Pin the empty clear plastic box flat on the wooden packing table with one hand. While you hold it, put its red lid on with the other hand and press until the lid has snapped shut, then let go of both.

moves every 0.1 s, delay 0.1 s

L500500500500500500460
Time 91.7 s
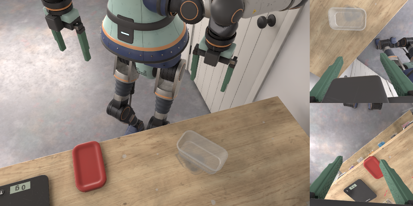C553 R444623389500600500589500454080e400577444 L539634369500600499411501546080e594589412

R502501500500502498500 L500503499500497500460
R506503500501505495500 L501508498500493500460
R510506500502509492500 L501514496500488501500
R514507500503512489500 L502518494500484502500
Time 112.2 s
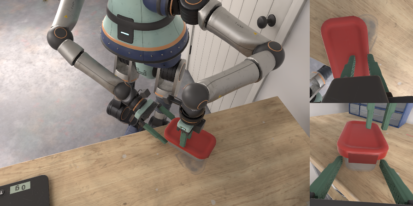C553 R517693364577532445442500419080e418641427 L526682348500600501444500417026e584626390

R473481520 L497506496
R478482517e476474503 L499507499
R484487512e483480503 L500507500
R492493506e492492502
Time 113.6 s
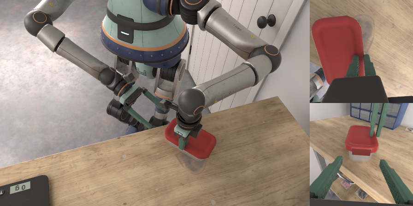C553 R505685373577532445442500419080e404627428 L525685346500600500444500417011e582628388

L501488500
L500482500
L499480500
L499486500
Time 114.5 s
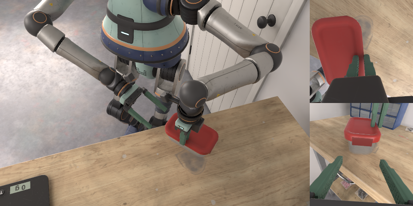C553 R505685373577532445442500419080e404627428 L525677346500600500444500417011e582626387

L520503475500499500500
L520506474
L513512483
L505516493
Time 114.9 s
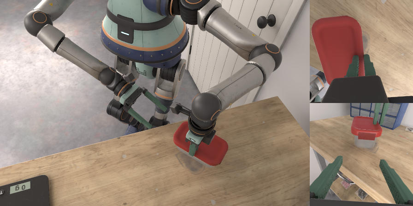C553 R505685373577532445442500419080e404627428 L533678336500600501445500417011e581626387

L502515498
L501510500
L500505501
hold
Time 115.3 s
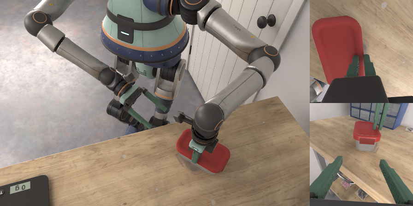C553 R505685373577532445442500419080e404627428 L534684334500600500445500417011e581628387

hold
L500501500500500500515
hold
hold
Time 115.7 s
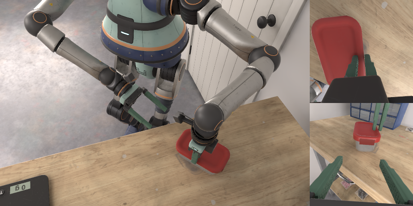C553 R505685373577532445442500419080e404627428 L534685334500600500445500417018e581628387

hold
L500494501
L500482501
L500470507
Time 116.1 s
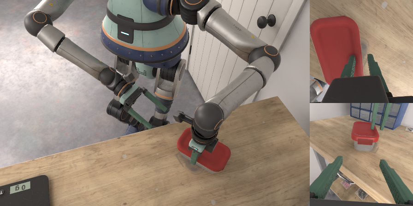C553 R505685373577532445442500419080e404627428 L534684334500600500445500417026e581628387

L500461518
L501462523
L500471520
L500482513
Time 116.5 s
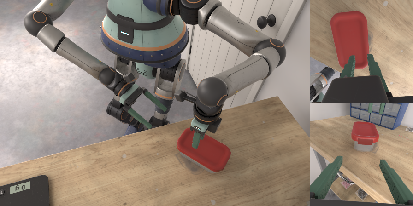C553 R505685373577532445442500419080e404627428 L534667342500600499445500417026e584624389

L500493505
L500499501
hold
hold
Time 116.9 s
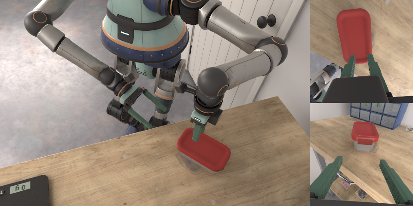C553 R505685373577532445442500419080e404627428 L534664344500600500445500417026e585623390

hold
hold
hold
hold
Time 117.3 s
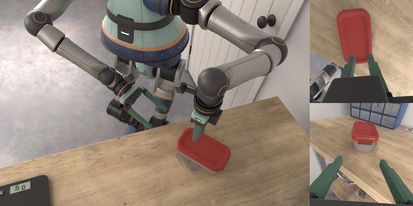C553 R505685373577532445442500419080e404627428 L534664344500600500445500417026e585623390

hold
hold
hold
hold
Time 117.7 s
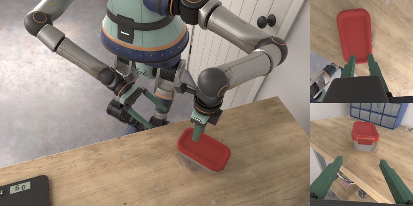C553 R505685373577532445442500419080e404627428 L534664344500600500445500417026e585623390

done
